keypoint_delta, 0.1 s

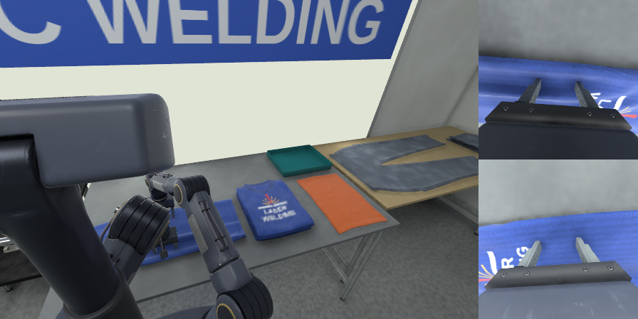R -332 797 726, 0 100 0, 95 1 31, 70. L -278 794 558, -7 97 21, -95 0 -31, 69. Base. Camera 1614, 2 54 84, 100 -3 0

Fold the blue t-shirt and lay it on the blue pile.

R500505499 L501502500 B500500500
